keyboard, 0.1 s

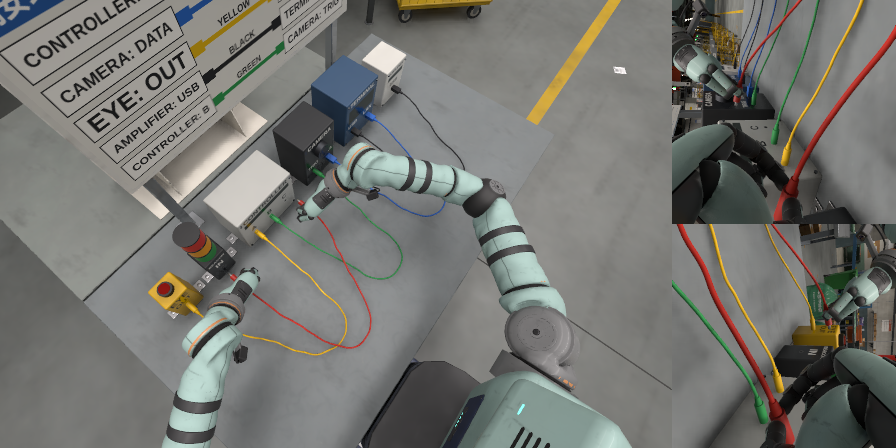R -59 716 339, -45 82 35, -61 0 -79, 3, tips 15 28 90, 16 48 92, 6 38 53. L -195 719 162, -45 82 35, -62 0 -79, 2, tips 14 -27 91, 16 -48 92, 6 -37 54. Base. Camera 821, 2 92 38, 100 -2 0

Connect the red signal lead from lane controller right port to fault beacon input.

R> a1 f5 w2 x3 L> a1 f4 w2 x2
